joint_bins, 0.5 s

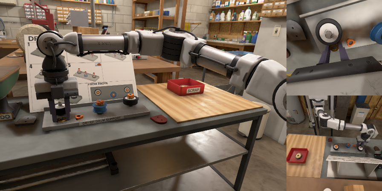R joints -11 102 -95 74 -77 88 -94, 648 459 834, 0 0 -100, -2 -100 0, 28. Torso joints 511. Base. Camera 82 455 1105, 84 -42 -35, -43 -90 4

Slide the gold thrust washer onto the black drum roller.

124 138 135 108 135 143 115 0 128 128 128 128
